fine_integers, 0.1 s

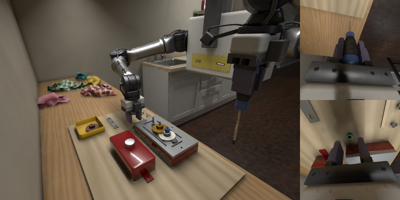R 460 -120 66, 0 0 -100, -100 3 0, 37. L 407 303 317, 0 0 -100, -100 3 0, 29. Base. Camera 761 436 427, -53 -75 -40, -80 59 -3
46048,-11967,6588,21893,-22500,27,3736,40687,30260,31739,21870,-22541,9,2878,0,0,0

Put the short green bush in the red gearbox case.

46053,-11901,6336,21893,-22503,29,3736,40685,30271,31768,21870,-22542,8,30,2,-18,-4
